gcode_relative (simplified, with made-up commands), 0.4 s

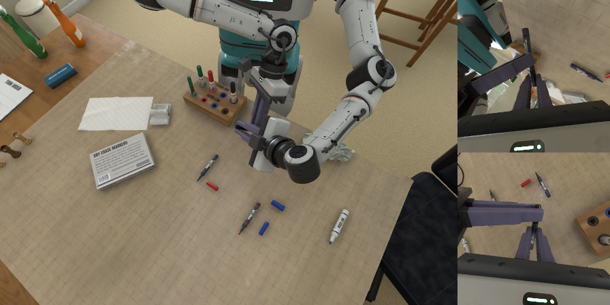R 443 63 982, 44 -12 -89, -79 -53 -32, 12. L 465 26 1006, -56 -61 -56, 78 -15 -61, 13. Camera 815 112 1598, -41 -16 -90, -23 97 -7

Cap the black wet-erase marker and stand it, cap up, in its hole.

T1 G91 G1 X0.0 Y0.0 Z0.0 A0.0 B0.0 C0.0 S30.8
T2 G91 G1 X0.0 Y0.0 Z0.0 A0.0 B0.0 C0.0 S0.4
